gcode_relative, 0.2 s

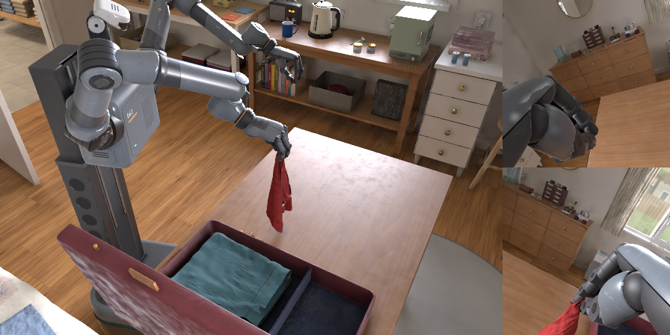R 608 -92 340, 35 14 -92, 90 -32 29, 0, tips 13 46 122, 24 49 125, 6 52 127, -13 48 121. L 579 357 342, 31 -22 -92, -95 -8 -30, 0, tips 15 -42 122, 24 -52 124, 6 -52 125, -13 -51 121. Base. Camera 738 -1073 1054, -18 77 -62, 98 21 -2

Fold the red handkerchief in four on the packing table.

T1 G91 G1 X-1.6 Y-8.4 Z0.1 A0.1 B-0.1 C-0.5 S0.0
T2 G91 G1 X2.7 Y-4.1 Z-0.2 A0.0 B0.0 C-0.3 S0.0
M100 (base) 0.0 0.0 0.5
